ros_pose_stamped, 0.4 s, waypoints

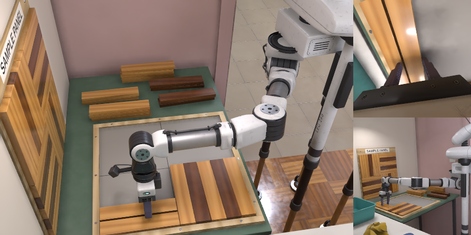R 808 323 34, 1 15 -99, -11 -98 -15, 54. Base. Camera 904 984 977, -20 -72 -67, -96 27 0
pose: {position: {x: 0.8085, y: 0.3227, z: 0.0344}, orientation: {x: -0.996, y: 0.055, z: -0.003, w: 0.073}}
gripper: {position: 0.0544}
base: {forward: 0.0000, left: 0.0000, turn_left: 0.000}

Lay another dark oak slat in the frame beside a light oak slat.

pose: {position: {x: 0.8071, y: 0.3250, z: 0.0409}, orientation: {x: -0.996, y: 0.055, z: -0.003, w: 0.073}}
